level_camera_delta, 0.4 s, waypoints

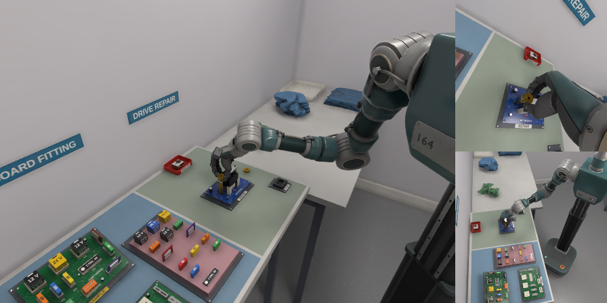R -14 580 771, 0 100 0, -64 0 76, 18, tips 15 31 124, 23 66 125, 6 63 124, -10 42 56, -22 42 51. Base. Camera 681, 0 53 85, 100 -1 0

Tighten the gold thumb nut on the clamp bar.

R497500499501600500485t501518494i499493498m500495498r500500500l500500500 B500500500
